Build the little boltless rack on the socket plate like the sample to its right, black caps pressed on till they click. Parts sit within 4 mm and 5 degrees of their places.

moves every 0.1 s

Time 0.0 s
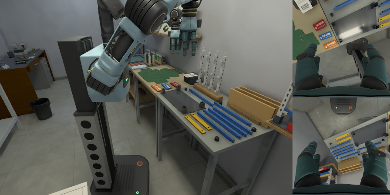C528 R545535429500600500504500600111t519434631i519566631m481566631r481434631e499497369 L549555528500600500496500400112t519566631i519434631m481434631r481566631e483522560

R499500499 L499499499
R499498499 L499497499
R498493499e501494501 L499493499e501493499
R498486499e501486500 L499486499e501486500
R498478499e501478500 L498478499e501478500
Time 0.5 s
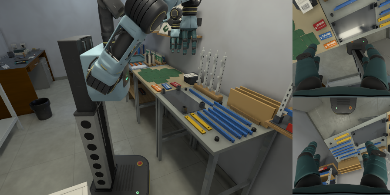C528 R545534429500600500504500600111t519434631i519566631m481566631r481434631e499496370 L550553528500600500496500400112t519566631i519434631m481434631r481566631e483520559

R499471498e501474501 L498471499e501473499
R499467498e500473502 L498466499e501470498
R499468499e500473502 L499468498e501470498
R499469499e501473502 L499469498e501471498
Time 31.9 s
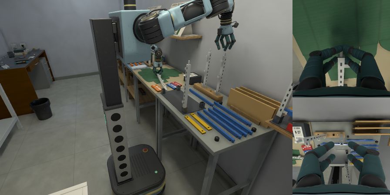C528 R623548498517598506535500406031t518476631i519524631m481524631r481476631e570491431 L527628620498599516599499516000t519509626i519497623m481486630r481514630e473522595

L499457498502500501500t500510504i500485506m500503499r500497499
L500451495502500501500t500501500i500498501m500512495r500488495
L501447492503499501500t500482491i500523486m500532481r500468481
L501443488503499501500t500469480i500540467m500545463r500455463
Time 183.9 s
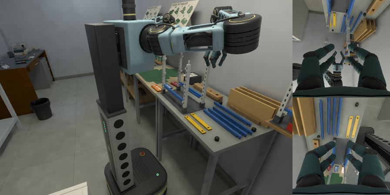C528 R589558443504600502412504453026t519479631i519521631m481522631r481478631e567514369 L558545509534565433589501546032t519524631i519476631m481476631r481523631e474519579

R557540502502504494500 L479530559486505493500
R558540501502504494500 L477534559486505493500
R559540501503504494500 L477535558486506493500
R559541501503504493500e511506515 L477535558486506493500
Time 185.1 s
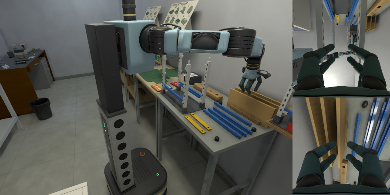C528 R645597445520598508409522465026t519479631i519521631m481522631r481478631e579524389 L544568549533534412594499535032t519524631i519476631m481476631r481523631e452537580

R520513501
R509505500501501497500
L498499499
hold
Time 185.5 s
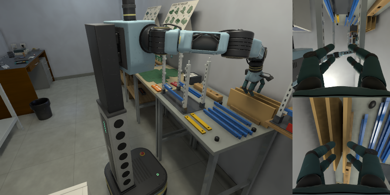C528 R649600445523597508409524466026t519479631i519521631m481522631r481478631e580526393 L544568549533534412594499535032t519524631i519476631m481476631r481523631e452537580

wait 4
L500499499
hold
hold
hold
R498507499
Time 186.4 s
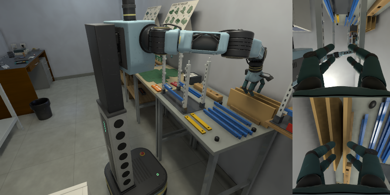C528 R649600446523597509409525466026t519479631i519521631m481522631r481478631e580526392 L544568549533534412594499535032t519524631i519476631m481476631r481523631e452537580

R498514499
R498520499
R498522499
R498521499
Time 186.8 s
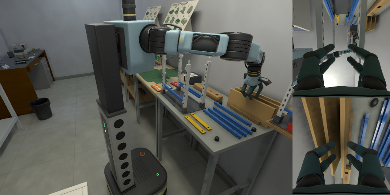C528 R649606445523597508409524466026t519479631i519521631m481522631r481478631e580528394 L544568549533534412594499535032t519524631i519476631m481476631r481523631e452537580

R498518499
R499515499
R499512499
R499508500
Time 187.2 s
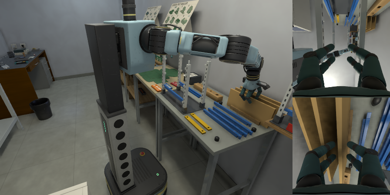C528 R649612445523597508409524466026t519479631i519521631m481522631r481478631e581531395 L544568549533534412594499535032t519524631i519476631m481476631r481523631e452537580

hold
hold
hold
R499499499t499504500i500495500m500495500r500505500
hold
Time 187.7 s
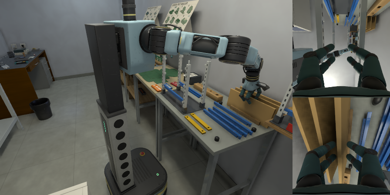C528 R649612445523597508409525466023t519480631i519520631m481520631r481480631e581531395 L544568549533534412594499535032t519524631i519476631m481476631r481523631e452537580

Ri500495500m500495500
Rt500504500i500495500m500495500r500505500
Rt500504500i500495500m500495500r500505500
Ri500495500m500495500
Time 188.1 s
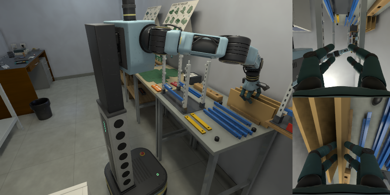C528 R649612445523597508409525466012t518485631i519514631m481514631r481485631e581531395 L544568549533534412594499535032t519524631i519476631m481476631r481523631e452537580

Rt500504500i500495500m500495500r500505500
Rt500504500i500495500m500495500r500505500
Ri500499500m500497500r500500501
Rt500506498i500488495m500488495r500511496
Rt500519489i500469480m500469480r500531481
Rt500530479i500456462m500456462r500544462
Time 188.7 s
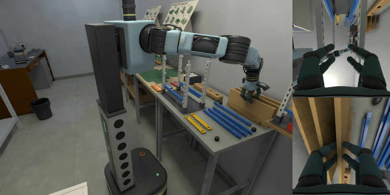C528 R649612445523597508409524466005t518489630i519510631m481510631r481489631e581531395 L544568549533534412594499535032t519524631i519476631m481476631r481523631e452537580

R499497500t500532476i500455457m500455457r500545457
R499489500t500531478i500456459m500456459r500545458
R499479500
R498469500
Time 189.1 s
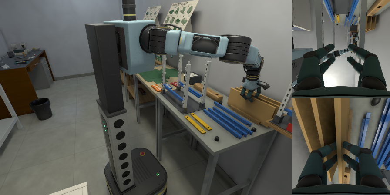C528 R649611445522597508409524466003t518490629i519509630m481509630r481490631e580530395 L544568549533534412594499535032t519524631i519476631m481476631r481523631e452537580

R495461501500500500500
R487451504e498477487
R477445506499500501500
R470438507499500502500
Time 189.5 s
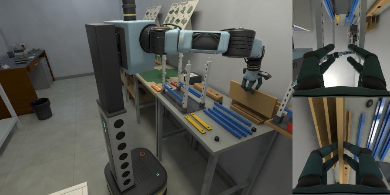C528 R646596446522597508409524466002t518490629i519509630m481509630r481491630e580523390 L544568549533534412594499535032t519524631i519476631m481476631r481523631e452537580

R466436508
R464435509499500502500
R464436510499500503500t500529480i500456458m500456458r500543460
R464436510
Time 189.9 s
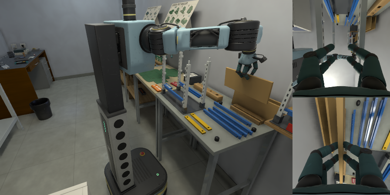C528 R635575449521598507408522466002t518490629i519509630m481509630r481491630e577516384 L544568549533534412594499535032t519524631i519476631m481476631r481523631e452537580

R464435510499500503500
R464435509499500503500
R464436509499500503500e497477503
R464436509
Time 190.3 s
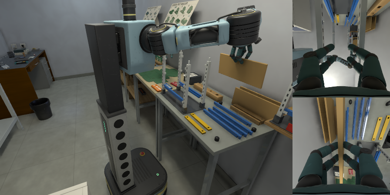C528 R623554453518598506408519466002t518490629i519509630m481509630r481491630e576510383 L544568549533534412594499535032t519524631i519476631m481476631r481523631e452537580

R464436510499499503500
R464435510
R463436510499500503500
R461438512499500503500
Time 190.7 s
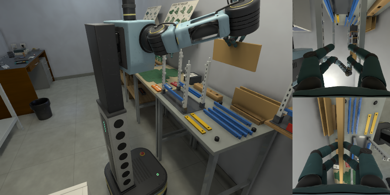C528 R612533456516599506408517466002t518490629i519509630m481509630r481491630e575502386 L544568549533534412594499535032t519524631i519476631m481476631r481523631e452537580

R459442515499500503500
R454455522499500503500e495470522
R450471529499500503500e494470524
R450493535499500503500e496477524
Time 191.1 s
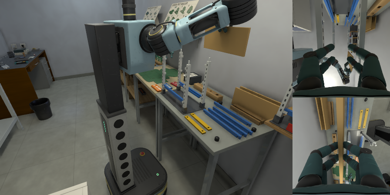C528 R598517463513599505407514466002t518490629i519509630m481509630r481491630e573493392 L544568549533534412594499535032t519524631i519476631m481476631r481523631e452537580

R453512538499500503500e500487526
R458527538499500503500e504495527
R462536537499500503500e506500528
R464539537e506502530
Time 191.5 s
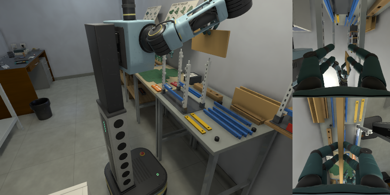C528 R585522474511599503407512466002t518490629i519509630m481509630r481491630e574490401 L544568549533534412594499535032t519524631i519476631m481476631r481523631e452536580

R464540536500499503500e505504532
R463540537
R463541536500500503500
R464540536t501528481m500455457
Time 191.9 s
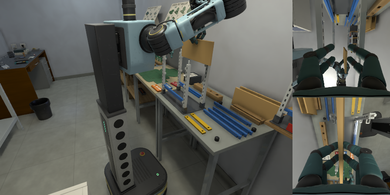C528 R572537489508600502407509465002t518490629i519509630m481509630r481491630e575491412 L544568549533534412594499535032t519524631i519476631m481476631r481523631e452537580

R466538534500500502500e503513540
R471532529500500502500e502513535
R477525522e501511528
R486515513e500506517
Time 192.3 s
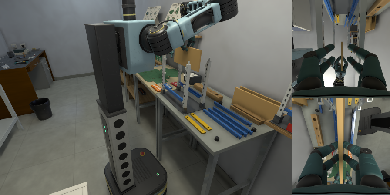C528 R563548498507600501406507466002t519490629i519509630m481509630r481490630e576494423 L544568549533534412594499535032t519524631i519476631m481476631r481523631e452537580

hold
hold
hold
hold
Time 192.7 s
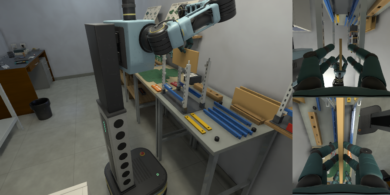C528 R561550501506600502406506466002t519490629i519509630m481509630r481490630e576495425 L544568549533534412594499535032t519524631i519476631m481476631r481523631e452536580

hold
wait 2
R500499497
hold
hold
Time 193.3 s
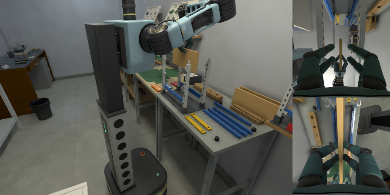C528 R561551501506600502406506466002t519490629i519509630m481509630r481490630e576495425 L544568549533534412594499535032t519524631i519476631m481476631r481523631e452536580

hold
hold
L502499490500500501500
L505499480
L508499470500501501500
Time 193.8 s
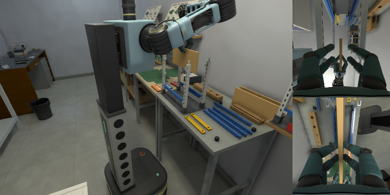C528 R561551501506600502406506466002t519490629i519509630m481509630r481490630e576495425 L545568547533534412594500535032t519524631i519476631m481476631r481523631e452537580

L510499464
L512499463
L512499463
Rt500528482m500455456 L512499463e513503499
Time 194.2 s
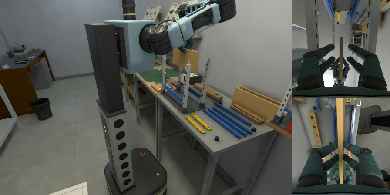C528 R561551501506600502406506466002t519490629i519509630m481509630r481490630e576495425 L549568535531534411594501534032t519524631i519476631m481476631r481523631e455538580

L512499463e515502499
R499499498 L511499467
L509499472
L505499481
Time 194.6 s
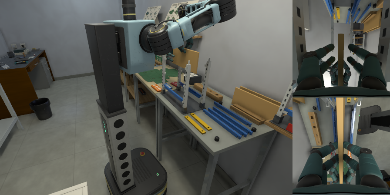C528 R561551501506600502406506466002t519490629i519509630m481509630r481490630e576495425 L553568524531534411594501534032t519524631i519476631m481476631r481523631e459539580

hold
hold
hold
hold
Lt500495500i500505500m500505500r500495500
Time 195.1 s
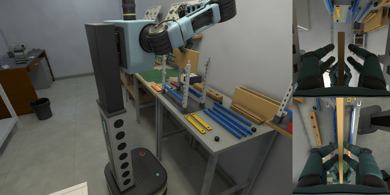C528 R561551501506600502406506466002t519490629i519509630m481509630r481490630e576495425 L553568522532534411594501534032t519524631i519476631m481476631r481523631e460539580

hold
Lt500495500m500505500r500495500
Lt500495500i500505500m500505500r500495500
Lt500495500i500504500m500505500r500495500
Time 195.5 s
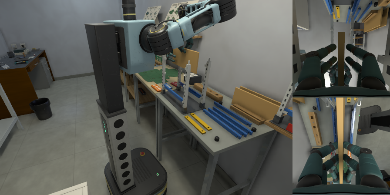C528 R561551501506600502406506466002t519490629i519509630m481509630r481490630e576495425 L553568522532534411594501534021t519518631i519481631m481482631r481518631e460539580

Lt500495500i500504500m500505500r500495500
Lt500495500i500504500m500505500r500495500
Lt500495500i500504500m500505500r500495500
Lt500495500i500504500m500505500r500495500
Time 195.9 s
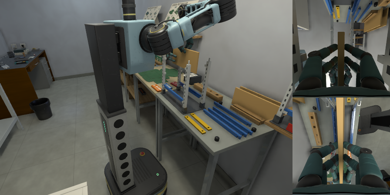C528 R561551501506600502406506466002t519490629i519509630m481509630r481491630e576495425 L553568522532534411594501534010t519512631i519486631m481487631r481513631e460539580

Lt500495500i500504500m500505500r500495500
Lt500500499i500502500m500500499r500499500
Lt500487493i500519491m500520490r500481490
Lt500475485i500536476m500537475r500464475
Rt500527483i500455457m500455455 Lt500467477i500544461m500545460r500455459
Lt500469478r500456461
Li500543463m500544461r500457461
